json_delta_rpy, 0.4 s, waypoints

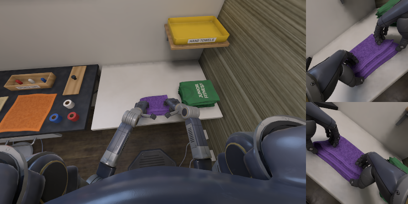R 422 -140 827, 7 17 -98, 97 20 10, 51, tips 15 14 125, 21 79 125, 4 80 125, -12 80 122, -28 82 109. L 422 2 826, 7 -18 -98, -97 21 -11, 50, tips 15 -14 124, 21 -79 125, 4 -80 125, -12 -80 122, -28 -83 109. Base. Head -6 60. Camera 98 -7 1511, 50 -5 -87, -11 -99 0

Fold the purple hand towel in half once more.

{"right": {"position": {"x": -0.2, "y": 0.0, "z": -4.3}, "thumb": {"thumb_x": 0.1, "thumb_y": 0.7, "thumb_z": 0.0}, "index": {"index_x": -0.1, "index_y": -0.1, "index_z": -0.1}, "middle": {"middle_x": 0.0, "middle_y": -0.1, "middle_z": 0.0}, "ring": {"ring_x": 0.0, "ring_y": 0.2, "ring_z": 0.0}, "little": {"little_x": 0.8, "little_y": -0.2, "little_z": 0.0}}, "left": {"position": {"x": -0.3, "y": -0.2, "z": -3.6}, "thumb": {"thumb_x": 0.0, "thumb_y": 0.2, "thumb_z": 0.0}, "index": {"index_x": 0.0, "index_y": -0.1, "index_z": 0.0}, "middle": {"middle_x": -1.0, "middle_y": 0.0, "middle_z": -0.1}, "ring": {"ring_x": -0.1, "ring_y": -0.2, "ring_z": 0.0}, "little": {"little_x": 0.1, "little_y": 0.4, "little_z": 0.0}}, "base": {"forward": 0.2, "left": 0.1, "turn_left": 0.0}}
